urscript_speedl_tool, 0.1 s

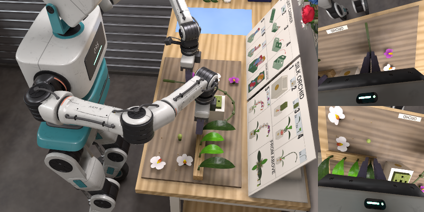R 89 1082 829, -5 100 1, 14 0 99, 20. L 63 1085 1075, 0 100 0, 22 0 98, 4. Base. Camera 1149, -4 75 66, 100 6 0

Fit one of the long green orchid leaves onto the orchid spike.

speedl(in_tool([0.003, -0.003, 0.002, 0.00, 0.02, 0.08]), a=5) # right
rq_move(215) # right
speedl(in_tool([0.000, 0.000, 0.000, 0.00, 0.00, 0.00]), a=5) # left
rq_move(255) # left
set_base([0.000, 0.000, 0.00])
